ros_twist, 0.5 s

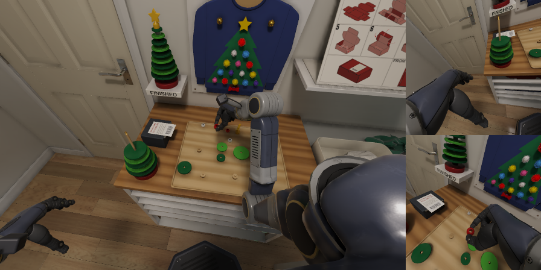R 488 -245 194, 11 37 -92, 96 -30 0, 9, tips 15 29 124, 15 60 126, 7 45 65, -10 41 57, -22 41 52. L 332 271 167, 0 -26 -97, -100 0 0, 96, tips 15 12 123, 21 -106 124, 4 -106 125, -13 -107 122, -28 -104 102. Base. Head -22 50. Camera 104 -28 656, 60 -24 -77, -37 -93 0

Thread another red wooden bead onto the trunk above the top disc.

right_twist: {linear: {x: 0.026, y: 0.223, z: 0.066}, angular: {x: -0.01, y: 0.00, z: 0.36}}
right_gripper: {position: 0.000}
right_thumb: {thumb_x: 0.000, thumb_y: 0.000, thumb_z: 0.000}
right_index: {index_x: 0.000, index_y: 0.000, index_z: 0.000}
right_middle: {middle_x: 0.000, middle_y: 0.000, middle_z: 0.000}
right_ring: {ring_x: 0.000, ring_y: 0.000, ring_z: 0.000}
right_little: {little_x: 0.000, little_y: 0.000, little_z: 0.000}
left_twist: {linear: {x: 0.000, y: 0.000, z: 0.000}, angular: {x: 0.00, y: 0.00, z: 0.00}}
left_gripper: {position: 0.096}
left_thumb: {thumb_x: 0.000, thumb_y: 0.000, thumb_z: 0.000}
left_index: {index_x: 0.000, index_y: 0.000, index_z: 0.000}
left_middle: {middle_x: 0.000, middle_y: 0.000, middle_z: 0.000}
left_ring: {ring_x: 0.000, ring_y: 0.000, ring_z: 0.000}
left_little: {little_x: 0.000, little_y: 0.000, little_z: 0.000}
cmd_vel: {linear: {x: 0.000, y: 0.000}, angular: {z: 0.000}}
head: {pan: 0.00, tilt: 0.00}
